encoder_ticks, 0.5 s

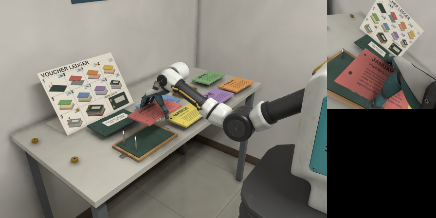R joints 48 -5 68 -4 -75 3, 682 -180 115, 2 3 -100, 100 0 2, 96, tips 15 -22 118, 21 115 120, 4 113 122, -12 113 119, -28 104 103. Torso joints 333. Base. Camera -9 584 651, 57 -68 -45, -77 -63 -2
2598,1990,2822,2003,1191,2080,96,15,-22,118,21,115,120,4,113,122,-12,113,119,-28,104,103,333,0,0,2048

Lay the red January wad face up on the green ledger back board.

2598,1990,2823,2004,1190,2080,96,11,-11,121,20,99,125,4,107,123,-12,103,122,-28,104,103,333,-4,48,2028
